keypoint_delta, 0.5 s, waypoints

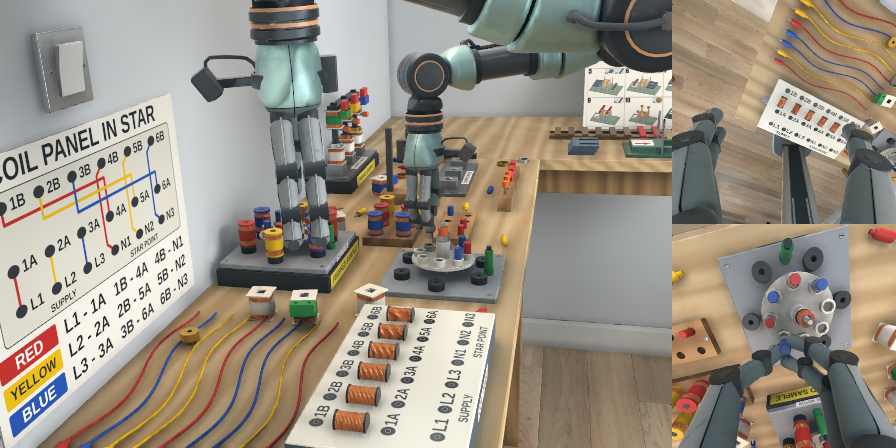R 126 403 1167, 0 100 -7, -44 -6 -89, 0, tips 0 -10 145, 12 12 147, -12 3 144. L -46 207 664, 0 100 0, -13 0 99, 126, tips 0 75 145, 12 -74 147, -12 -74 147. Base. Camera 1288, -2 32 95, 100 5 0

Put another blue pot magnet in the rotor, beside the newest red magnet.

R500520501497499494501499502t500506498i500492497m500500500 L500500500 B500500500
